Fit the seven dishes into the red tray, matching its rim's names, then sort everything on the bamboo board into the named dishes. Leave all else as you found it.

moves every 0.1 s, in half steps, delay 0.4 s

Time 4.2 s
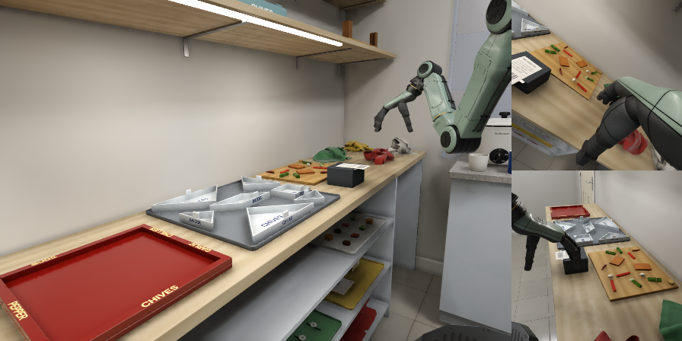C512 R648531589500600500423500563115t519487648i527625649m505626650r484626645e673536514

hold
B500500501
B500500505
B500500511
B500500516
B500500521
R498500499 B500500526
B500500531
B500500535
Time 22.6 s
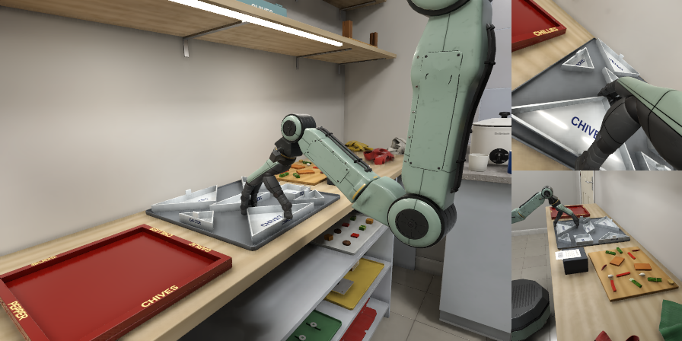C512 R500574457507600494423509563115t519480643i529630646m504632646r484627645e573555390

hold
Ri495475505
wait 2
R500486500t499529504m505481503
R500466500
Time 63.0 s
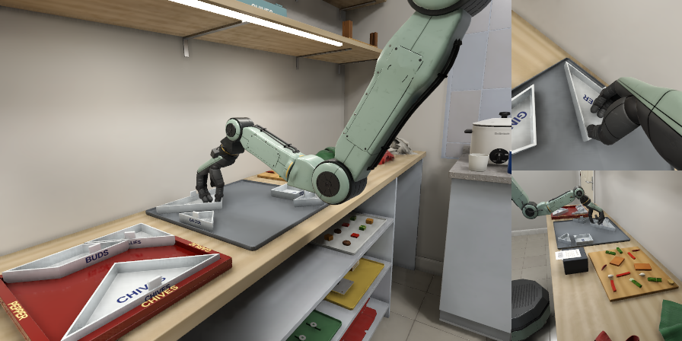C512 R457573493500600500423500564026t519534648i530579649m508580650r487548580e542543420

R446490545489500485500
R453496538489500487500
R459498534491500489500
R461498531493500490500
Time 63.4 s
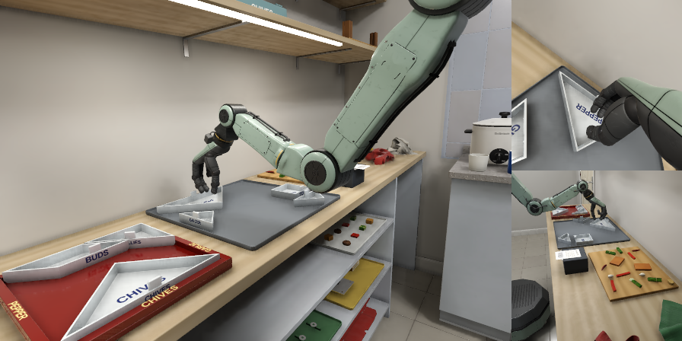C512 R453564497504600496423506564028t519532648i530579649m508580650r487548580e536538426

R463500528493500493500
R467500526495500494500
R480498518498500496500
hold
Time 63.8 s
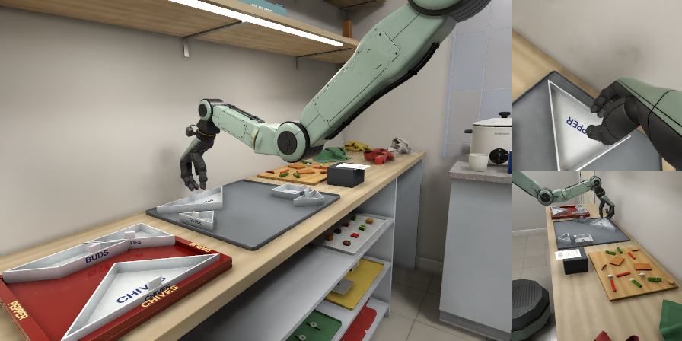C512 R443563505515598487425520562027t519533648i530579649m508580650r487548580e522521438

hold
R503512500
R504526498
R502532497500498500500
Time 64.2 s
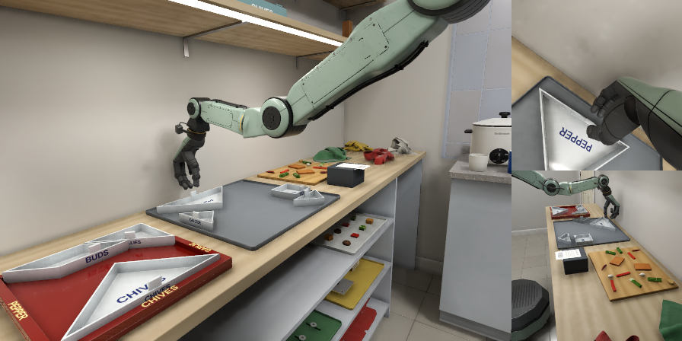C512 R437563510521596483426527561027t519533648i530579649m508580650r487548580e514507445

R501530498
R500528500
R500524500
R500514500
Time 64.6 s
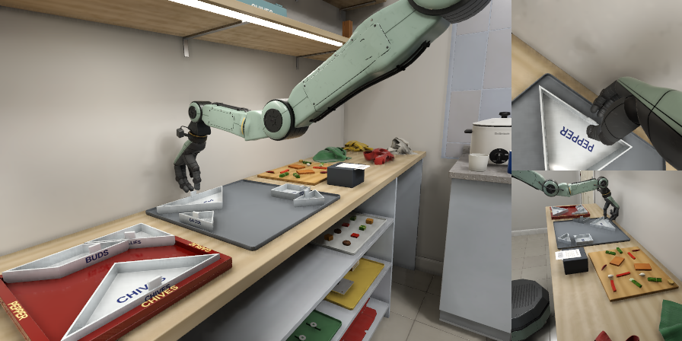C512 R438567509520597484425526561027t519533648i530579649m508580650r487548580e514508445

hold
hold
hold
R500500500t500503500i500498500m500495499
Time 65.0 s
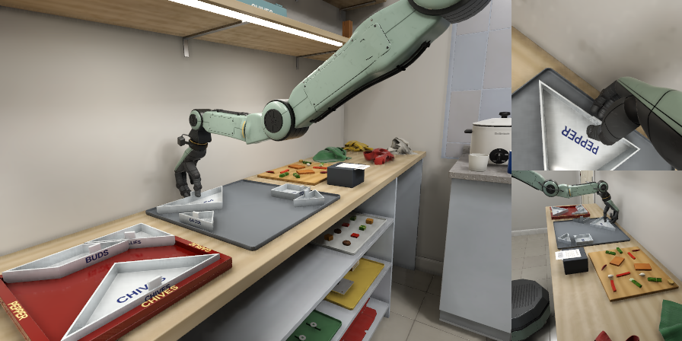C512 R438573509520597484425526561027t519533648i530579649m508580650r487548580e515509445

Rt500504500i500497500m500494499
Rt500504500
Rt500504500i500497500m500495500
Rt500504500i500497500m500496500
Rt500504500i500497500m500496500
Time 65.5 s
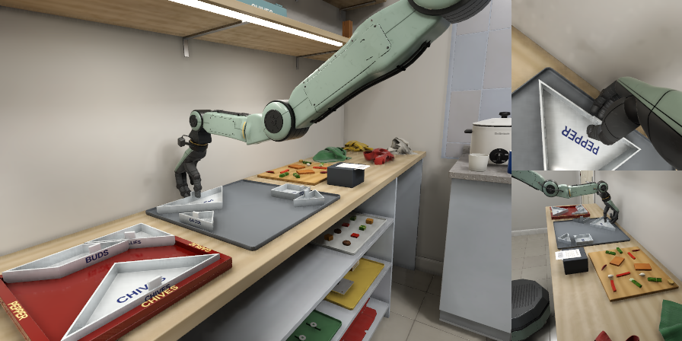C512 R438573509520597484425526561024t519534648i530578649m508577650r487548580e515509445

Rt500504500i500497500m500495500
Rt500504500i500497500
Rt500504500i500497500m500501500
Rt500499500i500496501
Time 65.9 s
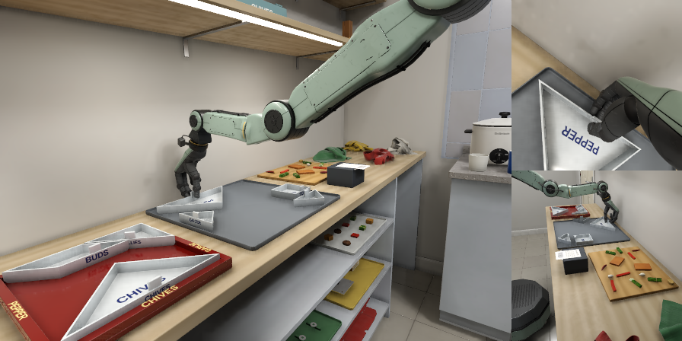C512 R438573509520597484425526561014t520539649i530574649m508571650r487548580e515509445

hold
Ri500495500
Rt500507498i500497498m500497499r500500499
Rt502518495i499493497m499492497r500500497
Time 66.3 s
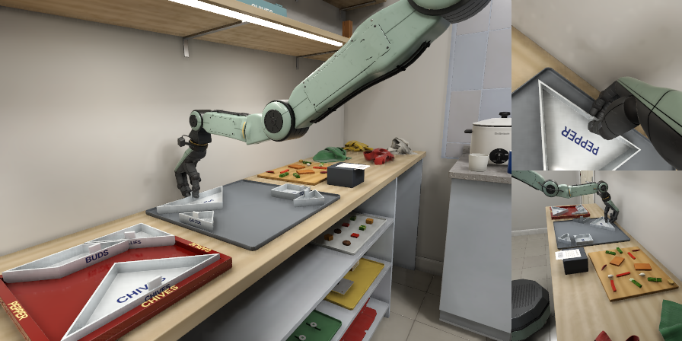C512 R438573509520597484425526561008t520543649i530571650m508570650r487548580e515509445

Rt503528490i498489495m499488495r500500496
Rt503528489i497487494m499488494
Ri497486494r500500496
Rm499488494
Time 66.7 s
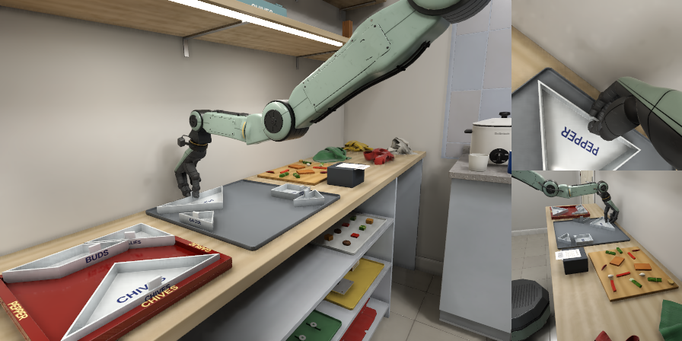C512 R438573509520597484425526561007t520542648i531568650m508569649r487548579e515509445

Rr500500497
Rr500501497
hold
Rr500501497
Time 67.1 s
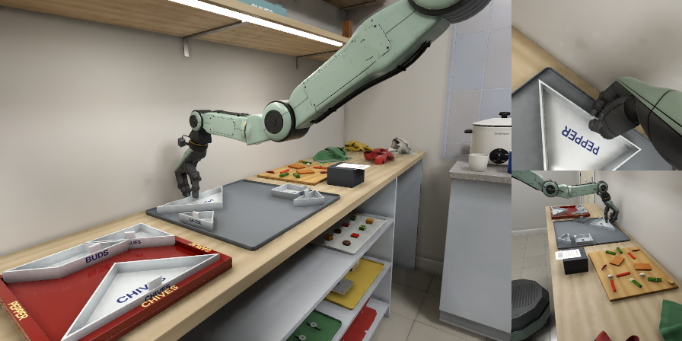C512 R438573509520597484425526561004t519545648i530568649m508568649r487548574e515509445

hold
R502498501r500501497
hold
hold
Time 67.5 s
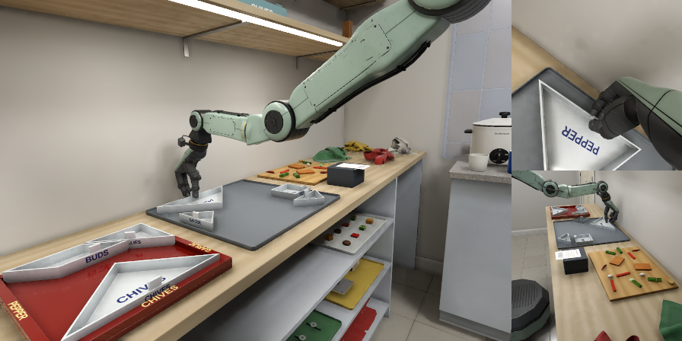C512 R438573509520597484425526561004t519545648i530568649m508568649r487549571e515509444

R500498500r500502499
hold
R500494500
R500478500
R500460500
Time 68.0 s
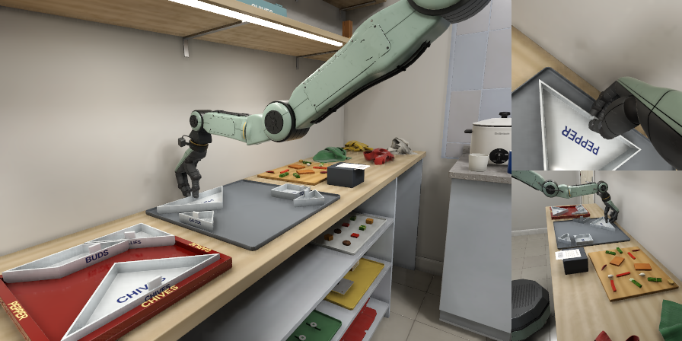C512 R438573509520597484425526561004t519545648i530568649m508568649r487551567e515509445

R500450500
R500444497
R497444493498498499500
R496448482498494499500
R488462455498486499500
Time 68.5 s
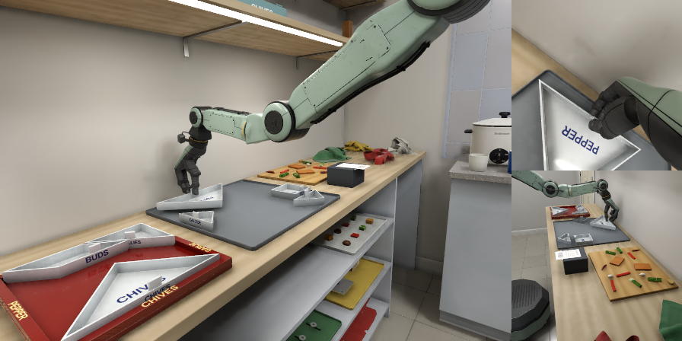C512 R438569509520597484425525561004t519545648i530568649m508568649r487552567e515510445

R480480425498478499500
R474492405500472497500
R473498400500470497500
R472500397498470499500
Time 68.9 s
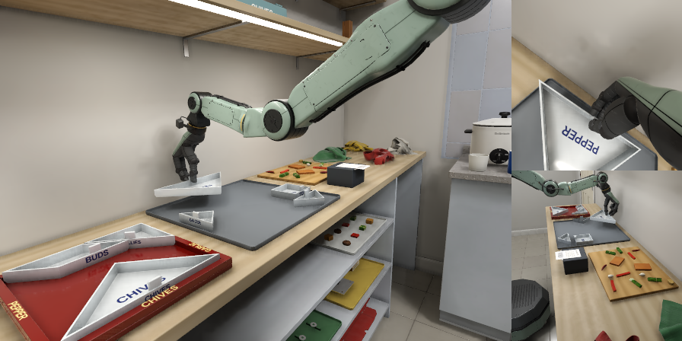C512 R438557508520597484424525560004t519545648i530568649m508568649r487552567e514509444

R474498398498470499500
R474498398498468499500
R472500397498468499500
R472498397498470499500
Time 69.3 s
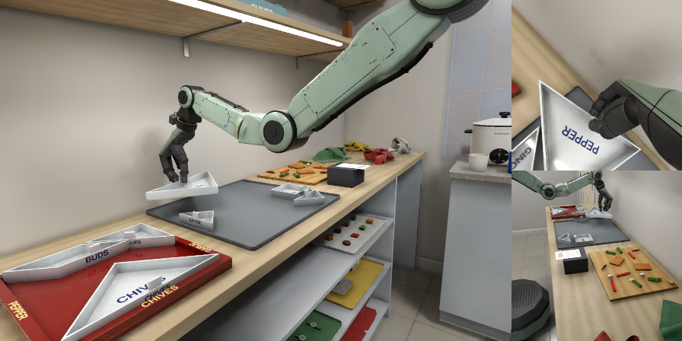C512 R433555489523597489414525544004t519545648i530568649m508568649r487552567e513516435

R474498398498470499500
R474498398498470499500
R474498398498470499500t502527489i498487495m499487494
R474498398498470499500
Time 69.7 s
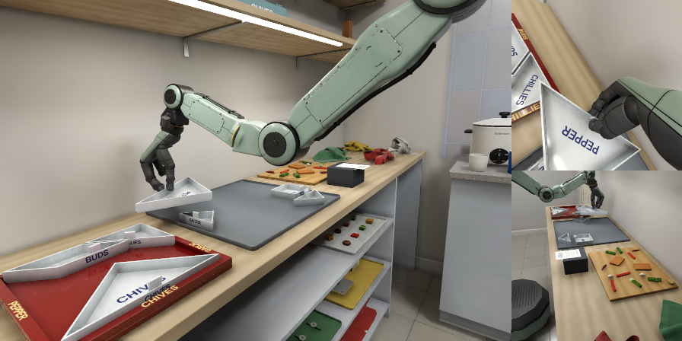C512 R427555467524597495406525522004t519545648i530568649m508568649r487552567e512521425

R473498400498470499500
R473498400498470499500
R473498400498470499500
R474498398498470499500
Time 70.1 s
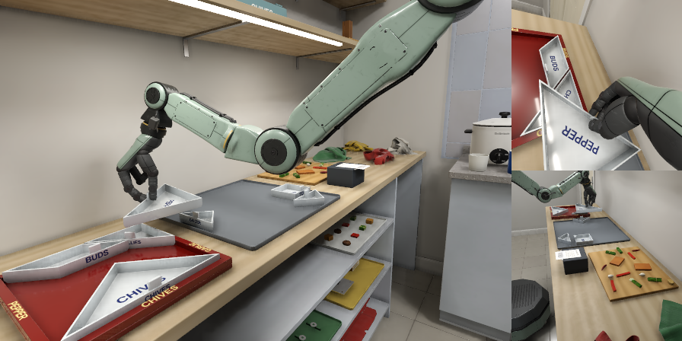C512 R421555444525597501403525499004t519545648i530568649m507568649r487552567e509523416

R474496398500470500500
R476496399500470500500
R476496399500470500500
R476498399500470500500
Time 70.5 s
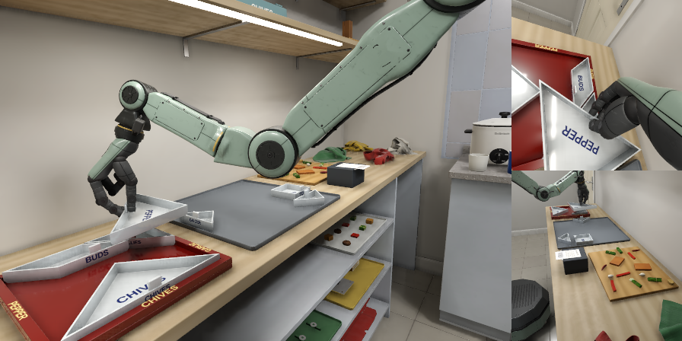C512 R415555422525597507406525477004t519545648i530568649m507568649r487552567e505523407

R473498400498470499500
R474496401498468499500
R476496399499468502500
R477498401499470502500
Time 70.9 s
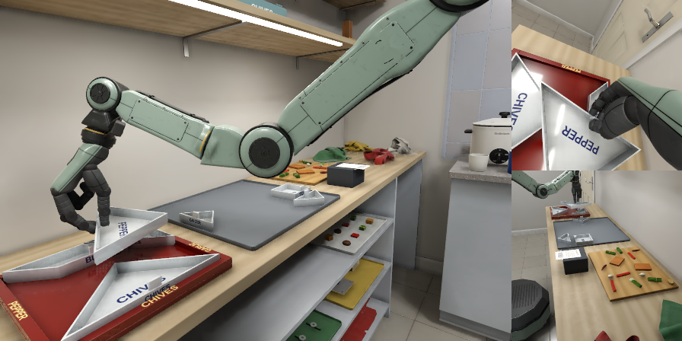C512 R409555399522597513414526456004t519545648i530568649m507568649r487552567e500520398

R477500408500474500500
R481512433500480500500
R489522460499488502500
R497516483
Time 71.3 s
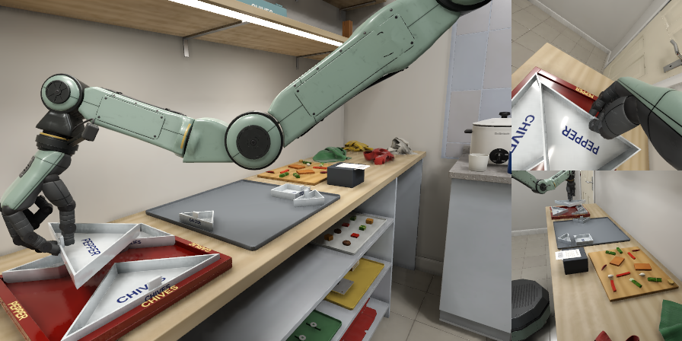C512 R403555377519597517428526436004t519545648i530568649m507568649r487552567e494513388

hold
R500498503500500500500
hold
hold
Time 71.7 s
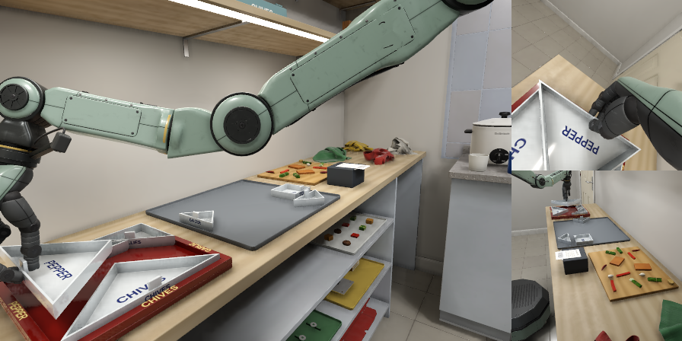C512 R399559362516597520439526425004t519545648i530568649m507568649r487552567e490506381

R500500500503500500500
R500504500505500496500
R501506498
R500510500504500498500
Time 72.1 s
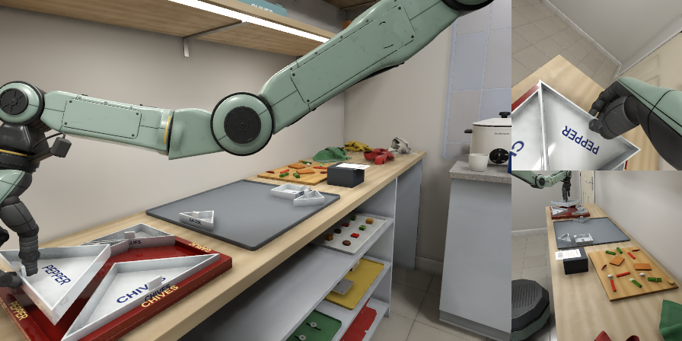C512 R399559361516597520439525425004t519545648i530568649m507568649r487552567e490506381

R500516500504498498500
R498520499
R500522500
R500522500
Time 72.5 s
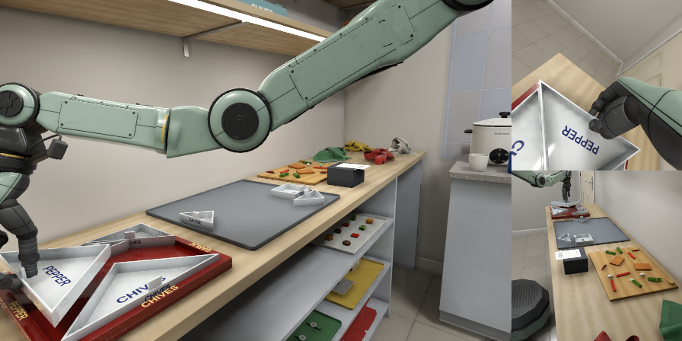C512 R399560361517596521439527425004t519545648i530568649m507568649r487552567e489505380

R500518500
R500514500499502502500
R502510501498502503500
R502506501498500503500
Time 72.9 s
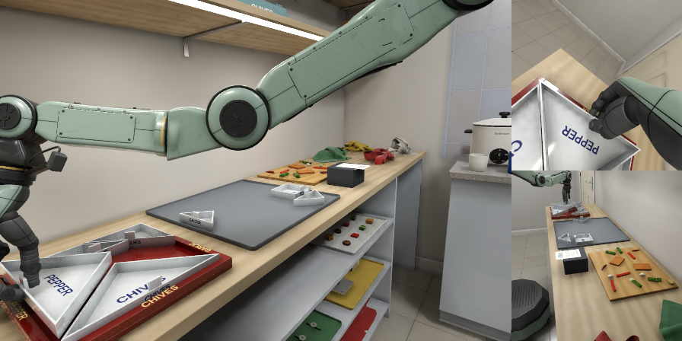C512 R398566361518596523440529425004t519545648i530568649m507568649r487552567e488504380

hold
hold
hold
R500500500500500500500t501514495i499494498m500493497
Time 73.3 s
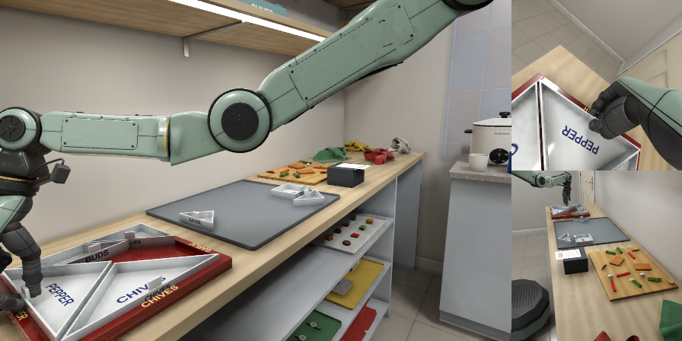C512 R398570361517596522439527425004t519545648i530568649m507568649r487552567e489505380

Rt500501500i500500501m500499500
Rt500499500i500501500m500501500
Ri500501500
Rt500500499i500502499m500501499
Ri500502500m500502500
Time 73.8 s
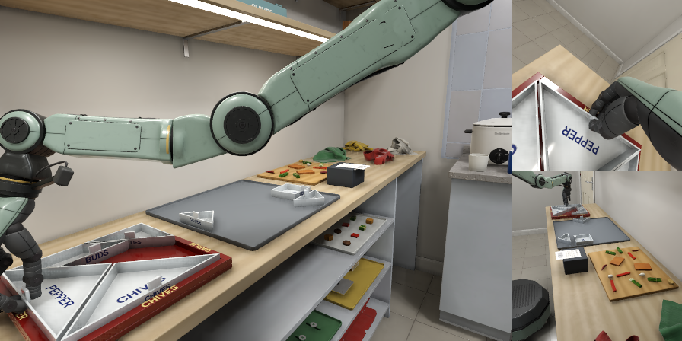C512 R398570361516597521439526425004t519545648i530568649m507568649r487552567e490506381

Rt500496499i500507500m500505500r500500501
Rt500494500i500508501m500506501r500498505
Ri500509501m501504501r500498506
Rt501497501i501507501r500499506
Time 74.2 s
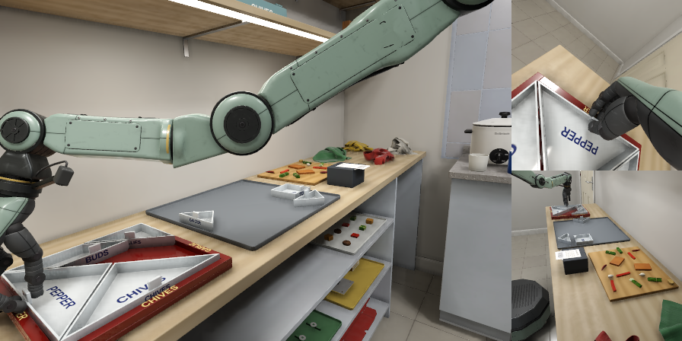C512 R398570361516596521439526425008t519542649i530569649m507569649r487552567e489506381

R500500497t501500500i501507501m501501500r500499506
R496498492r500499506
R496496492r500498505
R500494500i501502501
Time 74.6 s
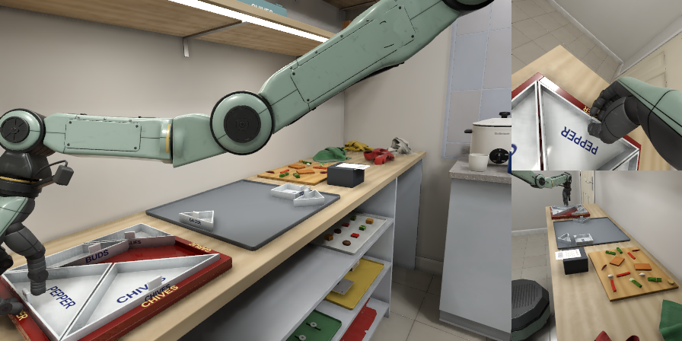C512 R398570361516596521439526425019t519537648i530574649m507575650r487550571e489506380

R502492504i500496500
Ri500495500
hold
hold
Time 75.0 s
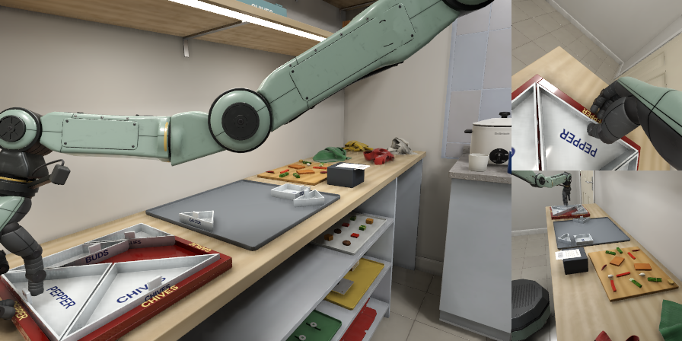C512 R398569360516596521439526425023t520536648i531581650m508576650r487549579e489505380

hold
hold
R500490500
R498480499
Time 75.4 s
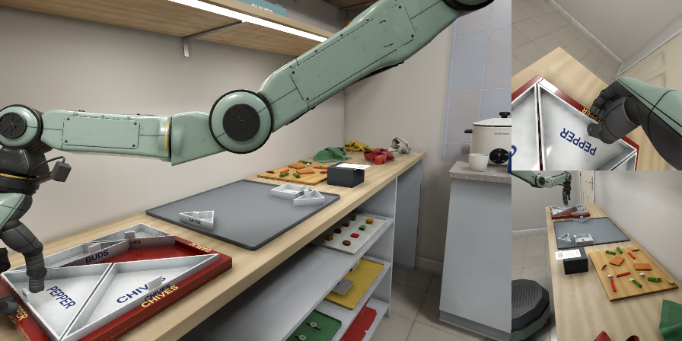C512 R398568361516596521439526425020t520537648i531577650m508576650r487548580e489505380

R500466500
R502458501
R503472502
R502490501
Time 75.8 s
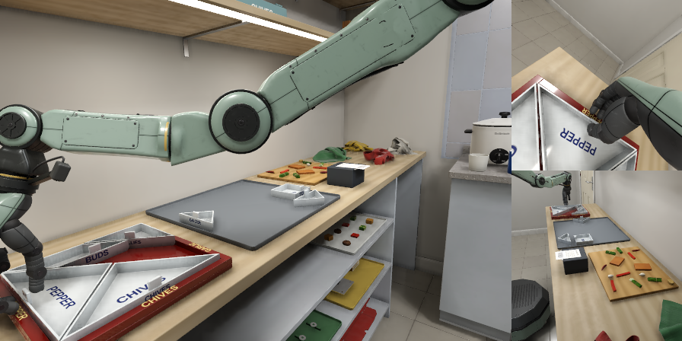C512 R398568361516596521439526425020t520537648i531576650m508576650r487548580e489505380

hold
hold
hold
R513490516498510499500t500497501i500502500m500503500
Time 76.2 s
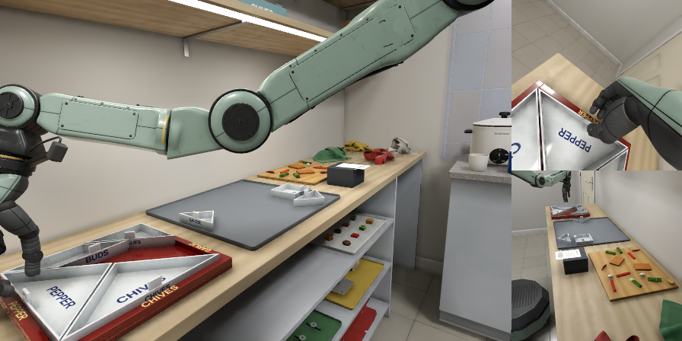C512 R398560361515597521439526425020t520537648i531576650m508576650r487548580e489505380

R527482534497520500500t500494501i500506500m500506500
R539488549499526502500t500491500i500509500m500509500
R546496557499530502500t500489500i500511500m500510500
R547500558497534500500t500488500i500511500m500511500
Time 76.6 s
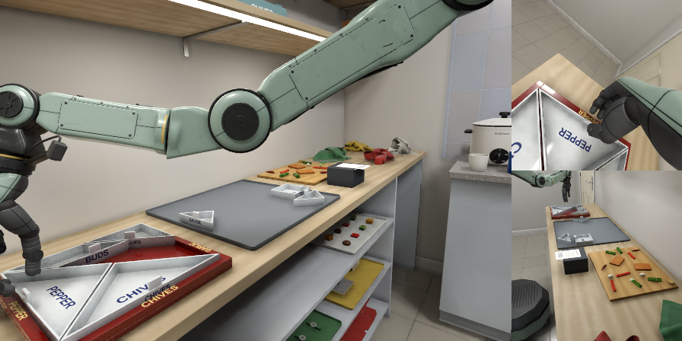C512 R398560361516596521439526425020t520537648i531576650m508576650r487548580e489505380

R553500567497538500500t500488500i500511500m500511500
R561500577500544500500t500489500i500511500m500511500
R568502587499548502500t500489500i500511500m500511500
R575500595499552502500t500489500i500511500m500511500
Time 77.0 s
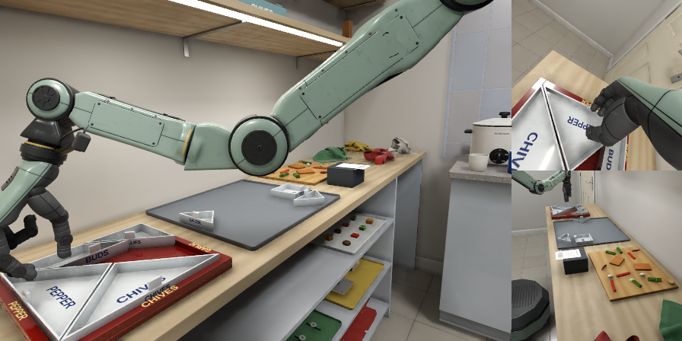C512 R406558370518597516426524437038t519528649i531585650m508585650r487548580e497518385

R582500599499556502500t500488500i500511500m500511500
R582502602500558503500t500488500i500511500m500511500
R582502602502558501500t500489500i500510500m500511500
R580500601502558501500t500489500i500510500m500511500
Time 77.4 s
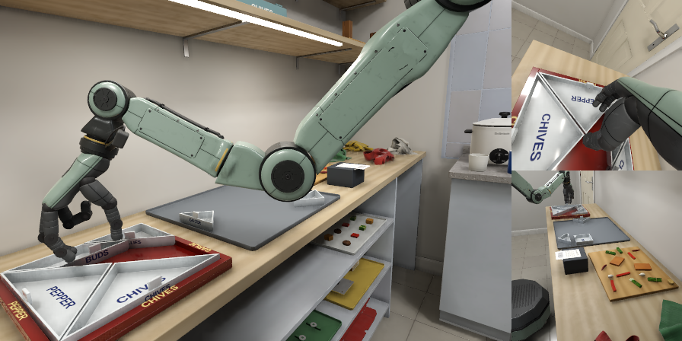C512 R418558386519598508409521464066t519514649i531599650m508599650r487548580e511531391

R582500599502556501500t500490499i500510499m500511500
R582502599503556502500t500492499i499507499m500509500
R583502601503558502500i499505499
R583500601503558502500
